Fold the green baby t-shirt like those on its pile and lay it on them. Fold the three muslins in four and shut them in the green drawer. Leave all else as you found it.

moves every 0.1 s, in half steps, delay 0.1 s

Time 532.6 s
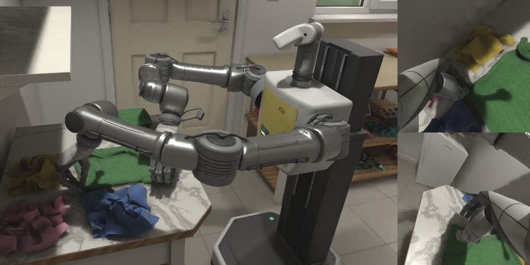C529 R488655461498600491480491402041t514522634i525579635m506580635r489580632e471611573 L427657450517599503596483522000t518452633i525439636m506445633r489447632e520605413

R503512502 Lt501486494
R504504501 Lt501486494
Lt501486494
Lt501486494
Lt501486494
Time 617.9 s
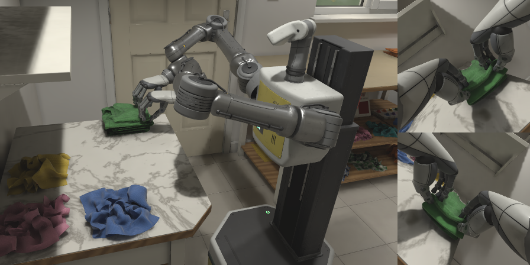C529 R455650570464591479423459452014t517538633i524568635m506568635r489568632e529591669 L464650546458591497591542506013t516463634i525434636m507433636r489434631e507592464

R507498500507500488500t498488502i500501500m500502500r500501500 L507498500502500484500t499507501i500498500m500499499r500499500
R508498503507500488500t498485501i500503500m500505500r500504500 L507498500501500486500t499508501i500495500m500495500r500497500
R506494502507498488500t499497500 L507496500501500486500t499508501i500496500m500495500r500497500
R507492500509498489500i500505500m501507500r500506500 L507492500501500488500t499507500i500492500m500492500r500494500
R507490500507500490500t501504500i500503500m501504500r500503500 L508490499501500488500t500499500i500496500m500496500r500497500
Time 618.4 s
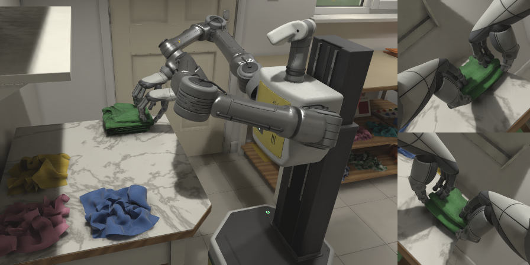C529 R457650571474595484419470450034t514523635i525572636m506574635r489572632e528591668 L465650546469595498595531506029t515473635i525428635m507428635r489430631e507593463

R507486500504500491500t500500499i500505500m500506500r500505500 L507486498500500490500t500500499i500495500m500495500r500496500
R507478500503500492500t500499500 L506478499502500491500t500501500i500496500r500495500
R506468499505500494500t500498500m499500500 L504468501500500493500i500499500m500499500
R504460498504500495500m500498500 L506462499500500493500t500502500i500501500
R504458498502500497500 L504458498
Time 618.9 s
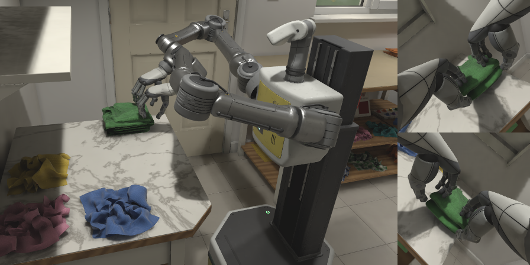C529 R458646572481598489417478448039t514524634i525578636m506580636r489578632e527590668 L467646547478598498597522507039t514476634i525420635m507421635r489422631e508591462

R501458498502500497500m500499500 L501458498501500496500
R501464498502500497500 L500464500501500496500
R502476497504500495500 L500474500501500496500e500500500
R502486497 L501486498
hold
